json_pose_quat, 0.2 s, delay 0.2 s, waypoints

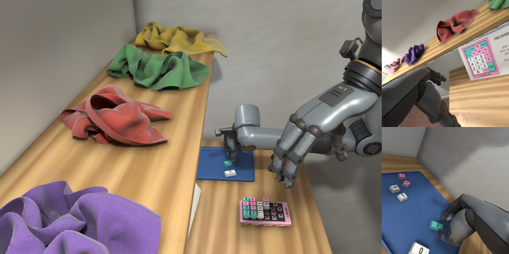R 374 -562 43, 0 0 -100, -18 -98 0, 10, tips 17 28 124, 25 64 125, 6 44 75, -13 40 66. L 500 0 393, 0 0 -100, -100 0 0, 96, tips 17 13 122, 29 -106 123, 6 -107 125, -18 -107 121. Camera 825 399 715, -27 -84 -47, -95 32 -3
{"right": {"position": [0.374, -0.562, 0.043], "rotation": [0.002, 0.996, -0.089, 0.000], "gripper": 0.010, "thumb": [0.017, 0.028, 0.124], "index": [0.025, 0.064, 0.125], "middle": [0.006, 0.044, 0.075], "ring": [-0.013, 0.040, 0.066]}, "left": {"position": [0.500, 0.000, 0.393], "rotation": [0.000, -0.707, 0.707, 0.000], "gripper": 0.096, "thumb": [0.017, 0.013, 0.122], "index": [0.029, -0.106, 0.123], "middle": [0.006, -0.107, 0.125], "ring": [-0.018, -0.107, 0.121]}}

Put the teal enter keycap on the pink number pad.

{"right": {"position": [0.375, -0.565, 0.023], "index": [0.025, 0.065, 0.125]}, "left": {"position": [0.500, 0.000, 0.392], "rotation": [0.000, -0.710, 0.704, 0.000]}}
